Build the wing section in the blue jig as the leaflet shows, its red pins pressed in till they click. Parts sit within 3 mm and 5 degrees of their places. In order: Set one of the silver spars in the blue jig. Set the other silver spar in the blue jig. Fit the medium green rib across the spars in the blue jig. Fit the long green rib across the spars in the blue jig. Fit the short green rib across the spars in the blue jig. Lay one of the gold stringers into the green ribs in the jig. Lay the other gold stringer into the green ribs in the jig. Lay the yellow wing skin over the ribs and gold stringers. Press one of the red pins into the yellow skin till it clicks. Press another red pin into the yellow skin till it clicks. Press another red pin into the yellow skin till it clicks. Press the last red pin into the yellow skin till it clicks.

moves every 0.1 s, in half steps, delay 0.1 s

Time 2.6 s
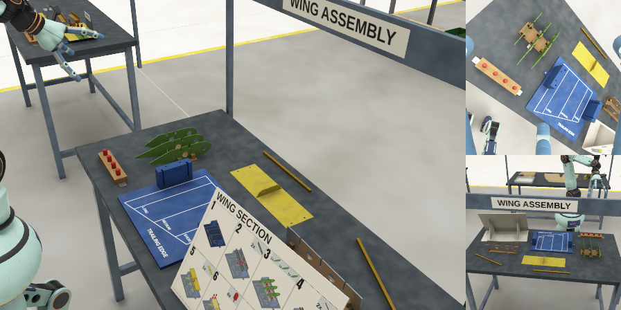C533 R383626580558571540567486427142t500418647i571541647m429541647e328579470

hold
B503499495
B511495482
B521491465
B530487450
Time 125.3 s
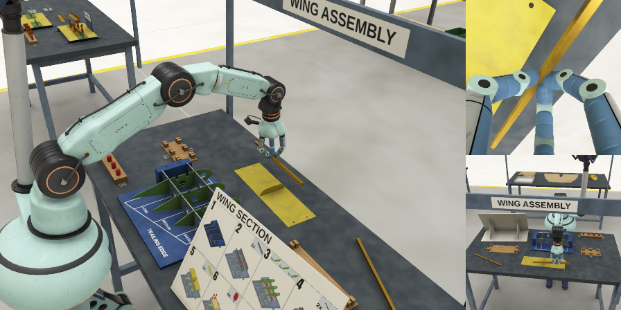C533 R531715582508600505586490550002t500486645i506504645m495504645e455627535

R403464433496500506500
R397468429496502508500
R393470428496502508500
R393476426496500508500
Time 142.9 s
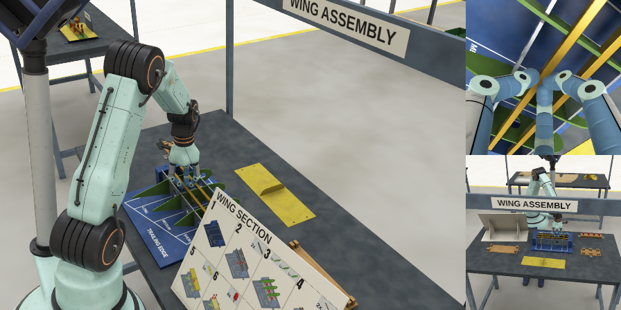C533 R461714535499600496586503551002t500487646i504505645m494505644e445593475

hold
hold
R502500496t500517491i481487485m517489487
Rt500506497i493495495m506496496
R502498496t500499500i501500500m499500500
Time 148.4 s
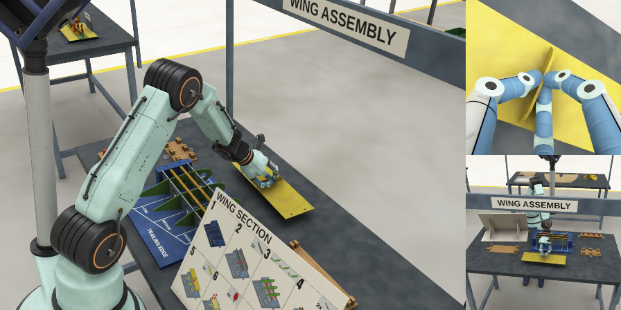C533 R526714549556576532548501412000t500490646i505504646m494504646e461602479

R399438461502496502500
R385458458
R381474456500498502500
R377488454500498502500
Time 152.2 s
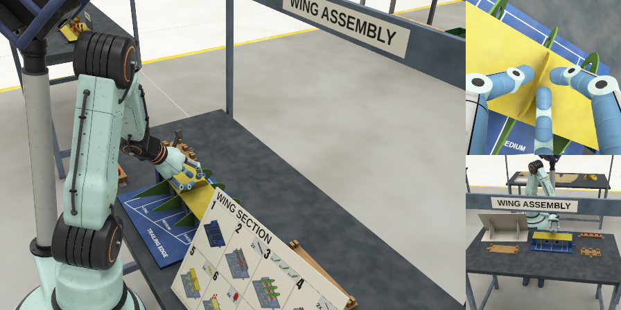C533 R467701529554576536553502415023t500478647i516510646m485509646e435582457

R431488545516464530500i502500500
R425504549510460534500
R427512547504460534500
R444512533498470526500
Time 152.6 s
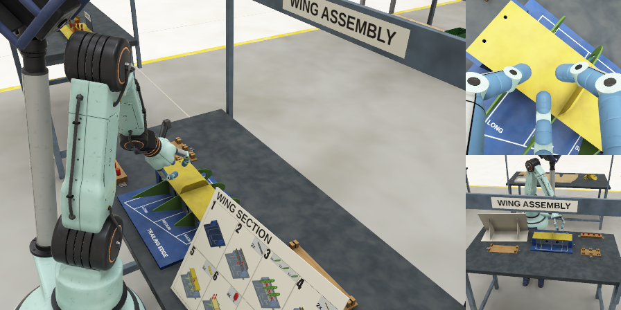C533 R450698539525579556571525434029t500477647i520511646m480511647e435580451

R462510521494478518500
R470508518494482514500
R472508520494484512500
R470506522496484512500
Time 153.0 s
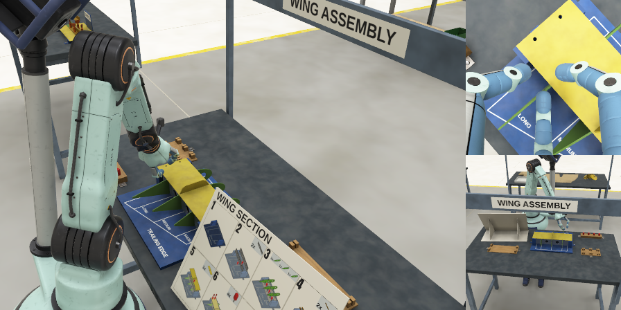C533 R441701544506583556577532445029t500477647i520511646m480511647e436581455

R464506527492480512500
R454512531484474512500
R446516535478468512500
R439520543474462508500
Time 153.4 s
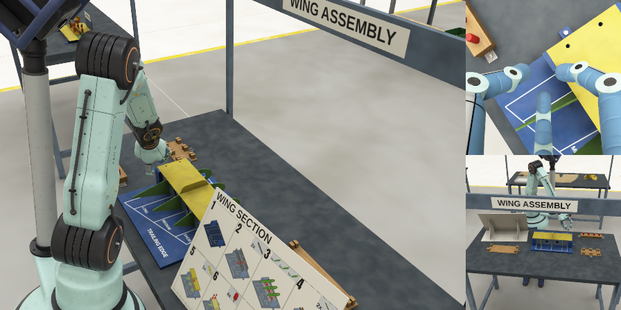C533 R433703549491586550582535454029t500477647i520511646m481511647e436583460

R429522549470456502500
R423526551466454492500
R423528549466456482500
R423530549468460470500
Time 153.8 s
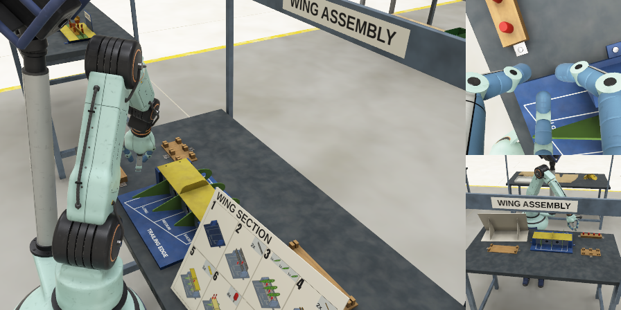C533 R418708558479595524593527474029t500477647i520511646m481511647e434591477

R423530547473464464500
R433526541484474472500
R450520531494484486500
R474510514
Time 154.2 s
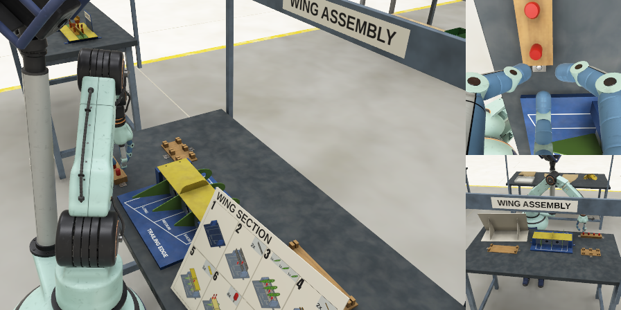C533 R402715568499600500600501497029t500477647i520511646m481511647e418607497

hold
R500500500500500500500
hold
hold
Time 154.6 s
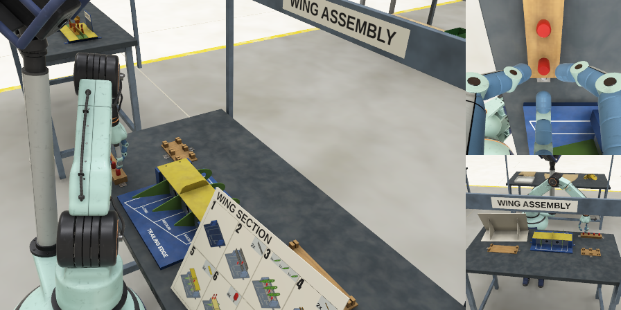C533 R400716569500600500600500499029t500477647i520511646m481511647e418607498

R500518500t500505500i497498500m505497500
R500534500i496498500
R500540500t500505500m505497499
R500536500t500505500i496498500m505497499
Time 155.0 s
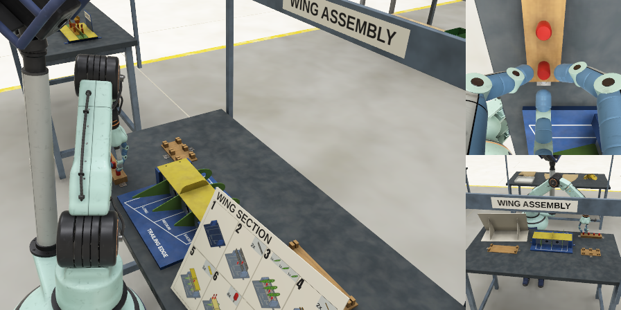C533 R400719570500600500600500499023t500481647i518510646m484510647e417609499

R500522500t500505500i496498500m505497500
Rt500505500i496498500
Rt500505500i496498500m499500500
Rt500499500i496498500
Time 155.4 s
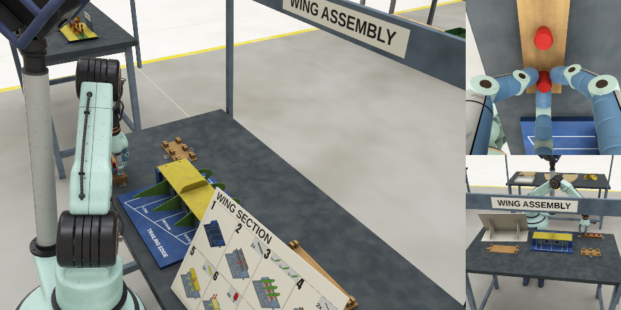C533 R400724570500600500600500499014t500486647i514508646m487508647e417611501

Rt500506497i493496496m510494495
Rt500516491i482489488m524486486
Rt500524485i473484479m532482477
Rm530483477
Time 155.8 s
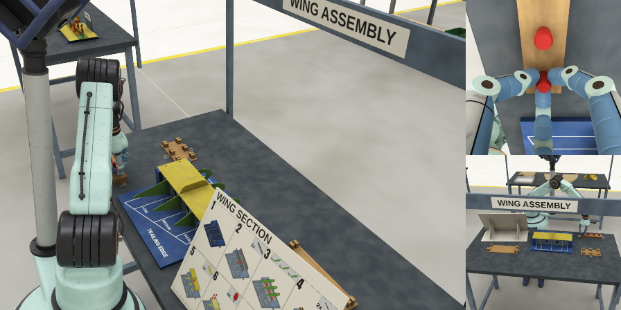C533 R400724570500600500600500499010t500487646i512507646m488507647e417611501

hold
hold
R500480500
R502458500
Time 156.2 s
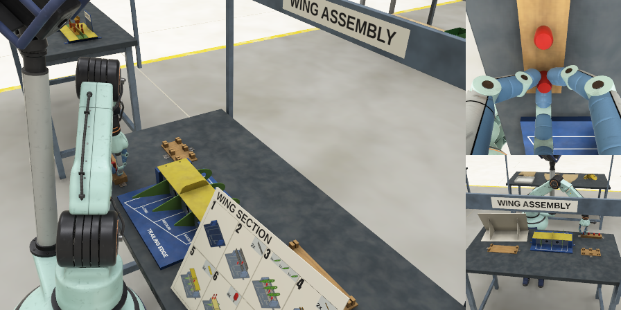C533 R400724569500600500600500499009t500488646i512506646m489507646e417611501

R516440498
R536430491
R566436485
R592450481
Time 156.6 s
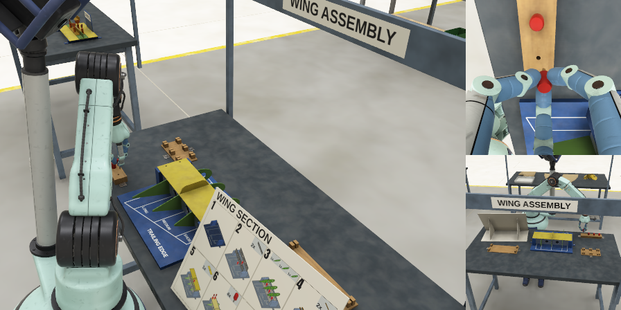C533 R405711568500600500600500499009t500488646i512506646m489507646e422603494

R606468478500500500500
R608480476t500523485i471485477m530482475
R606488476t500522486i472485478m529482477
R598492479t500522487i473486479m528483478
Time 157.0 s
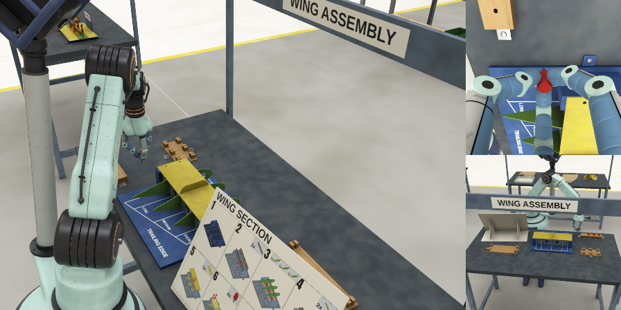C533 R425704564500600501600500499009t500488646i512506646m489507646e430599488

R576498483
R550500489
R526502496
hold
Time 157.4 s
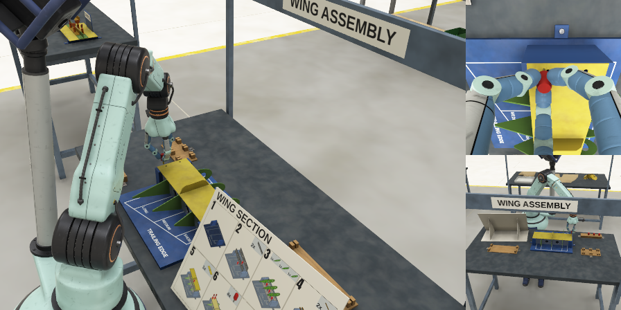C533 R442704560500600500600500499009t500488646i511506646m489507646e437597485

hold
hold
hold
R500500498
R500502498500500498500
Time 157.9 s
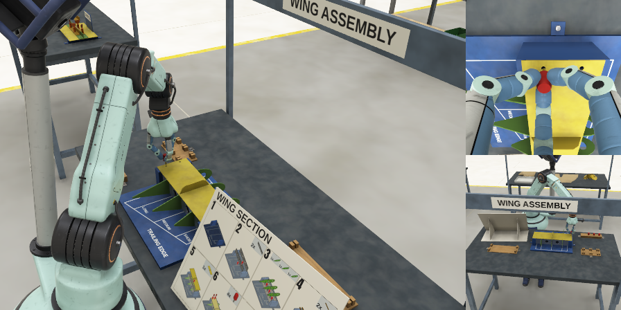C533 R443704560500600500600500499009t500488646i511506646m489507646e437597485

R500506498
R500510500
R500512500
R500510500
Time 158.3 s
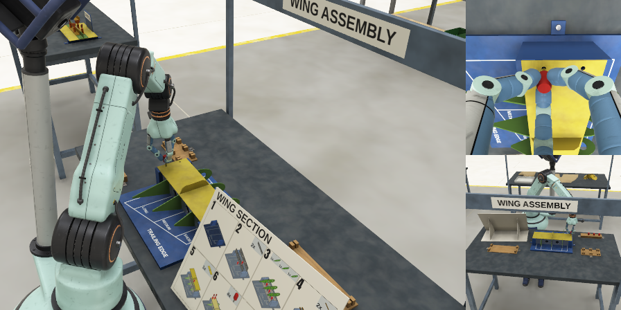C533 R443705560501600500600499499009t500488646i511506646m489507646e437598485

R500506500
hold
R500502500t500525484i470485475m532481473
Rt500527481i467483471m534479469
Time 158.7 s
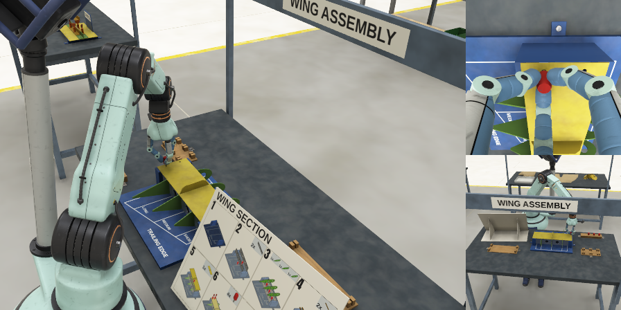C533 R443706560501600500600499499009t500488646i511506645m489506646e437598486

R500502500t500530478i464481467m537478464
R500508500t500530479
R500516500t500527482i467483472m535479469
R500520500t500529480i465481468m537478465
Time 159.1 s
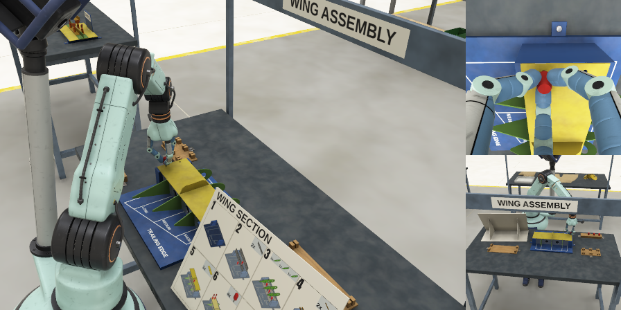C533 R443707560501600500600499499008t500489645i511507645m489506646e437598486

R500518500
R500518500
R500520500
hold
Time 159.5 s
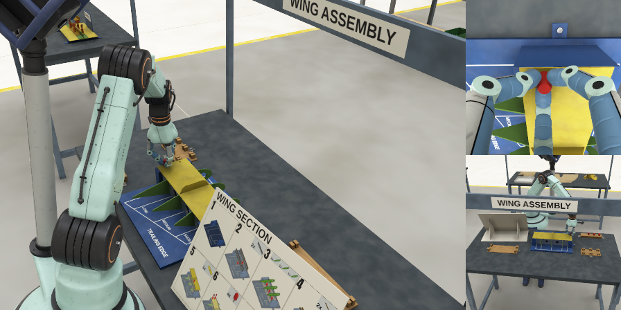C533 R443710560501600500600499499008t500489645i511507645m489506646e437599487

hold
R500510500
R500504500
R500502500
R500500500
hold
Rt499527482i467482471m535479468
Rt499522487i472486479m530482477
Rt499521487i473487480m529483478
R500500500t500516491i479490486m523487485
R500498500t500506497i492496496m508495496
Rt500499500i501500500m499500500
R500496500t500497500i502501500m498501500
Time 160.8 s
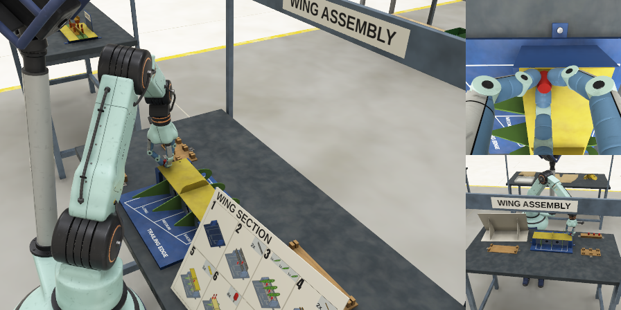C533 R443709560501600500600499499010t500488646i512507646m488507647e437599487

R500492500t500496499i503502499m496502499
R500478500t500491500i507505500m492505499
R496464502i507504501
R472468510i504502501m496503500
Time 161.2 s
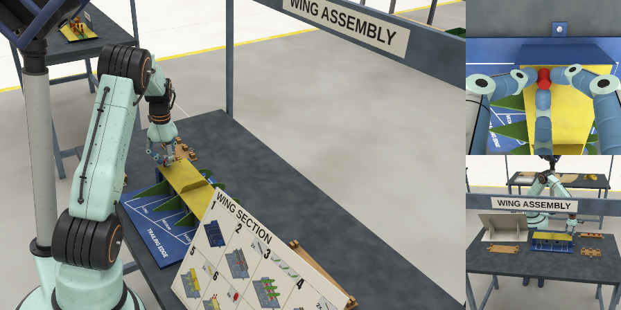C533 R443707560501600500600499499020t500483646i515509645m484509646e437598486

R444484523
R414506535
R395522543500500502500
R387532546
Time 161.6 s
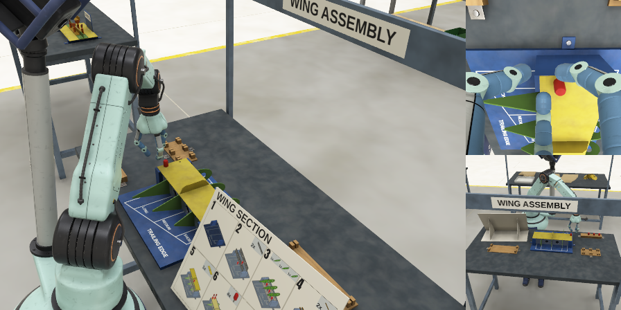C533 R432703564501600500600499499030t500477646i520511646m480512646e432599488

R387536546
R389538546
R395538543
R416532533
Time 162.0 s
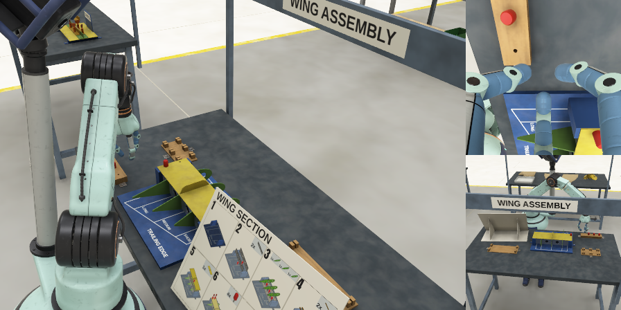C533 R407710574501600500600499499030t500477646i520511646m480512646e421608498

R444522523
R474510510
R492502504
R500500500
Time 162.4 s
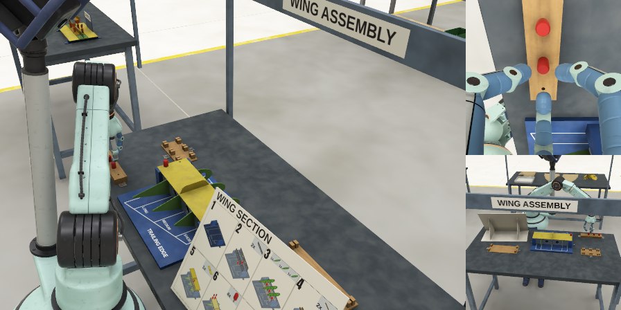C533 R394716580500600500600500499030t500477646i520511646m480512646e413615504

hold
hold
hold
R500518500t500504500i496498500m503498500
R500534500
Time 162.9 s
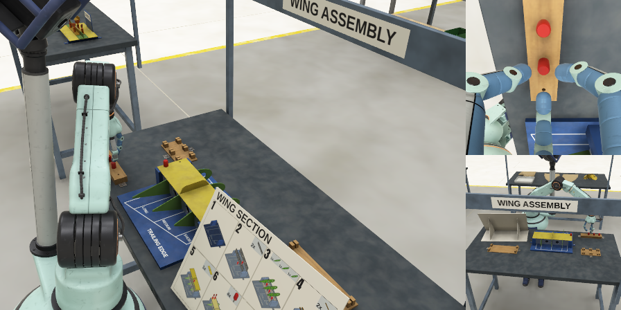C533 R394716580500600500600500499030t500477646i520511646m480512646e413615504

R500540500t500504500i496498500m504498500
R500536502t500504500i496498500m504498500
R500522500t500504500i496498500m504498500
Rt500504500i496498500m504498500
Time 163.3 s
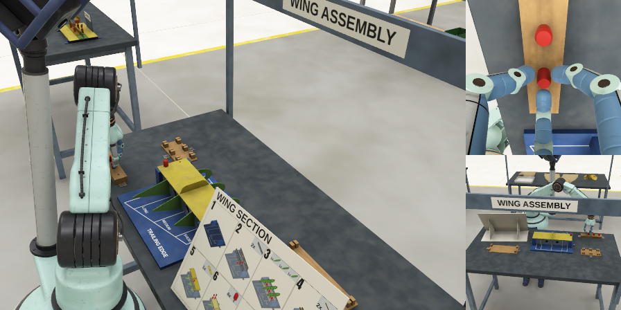C533 R393723580500600500600500499020t500482646i515509646m484510646e413619506

Rt500504500i496497500m504497500
Rt500504500i496497500m504497500
Rt500501500i499499500m501499500
Rt500511494i484491490m516491490
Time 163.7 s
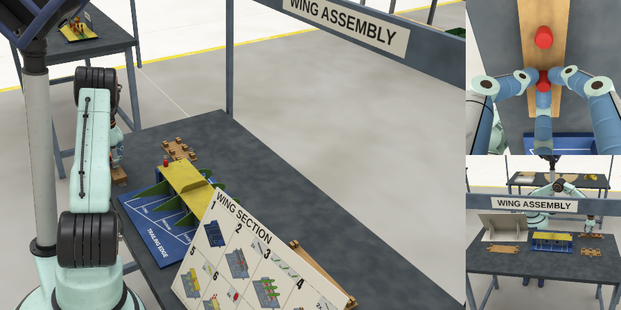C533 R394724580500600500600500499013t500486647i512507648m487508647e413619506

Rt500523485i471483476m529483476
Rt500530478i463479464m537479465
Ri464480465
Rt500528480i464480466m535480467
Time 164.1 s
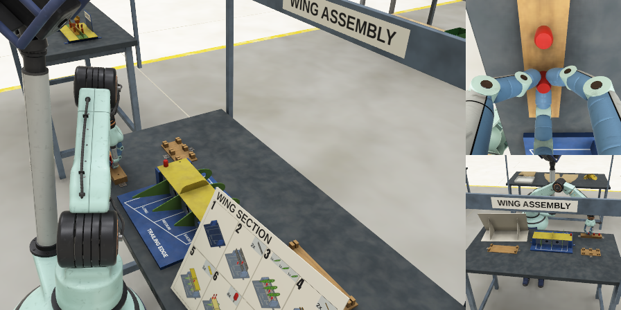C533 R393724580500600500600500499008t500488645i511506646m488507646e413619506

R500496500
R500478500
R504458498
R524442482
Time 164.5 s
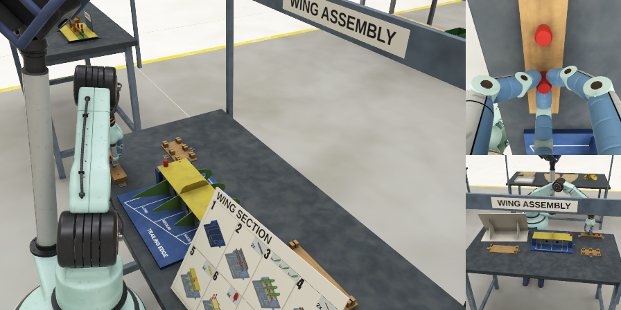C533 R394720580500600500600500499008t500489645i511506646m488507646e413617505

R545436463
R567440445
R583448431
R591458425
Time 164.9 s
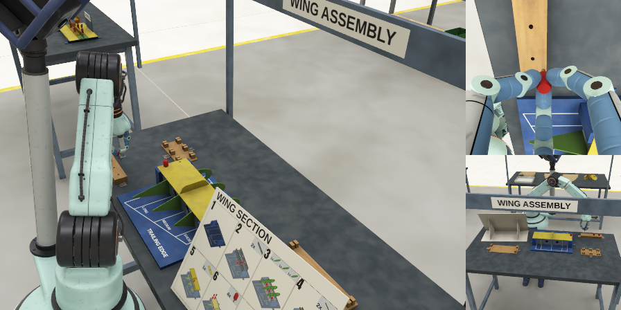C533 R407707569500600501600500499008t500489645i511506646m488507646e422602493

R593464423
R593470423
R595474423
R595476423
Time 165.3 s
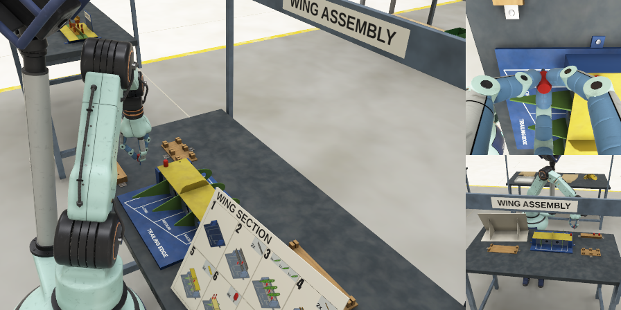C533 R425700554500600501600500499008t500489645i511506646m488507646e430593481

R595478421
R597482421
R597484421
R597486421
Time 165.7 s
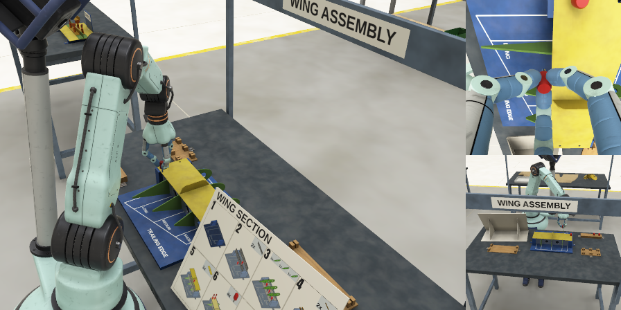C533 R446696537500600501600500499008t500489645i511506646m488507646e437586466

R597490421
R599494421
R599498421
R599502421
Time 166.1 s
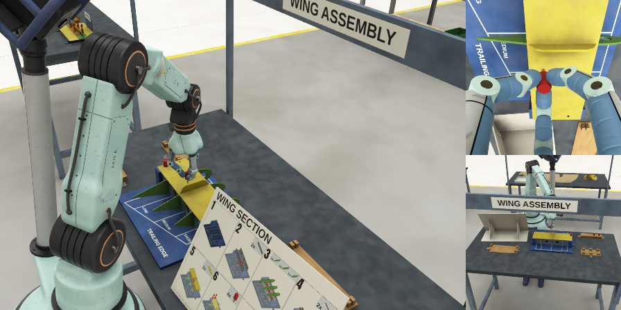C533 R470694517499600501600501499008t500489645i511506646m488507646e441581451

R597510423
R593522425
R585534433
R559542453t500527481i463481465
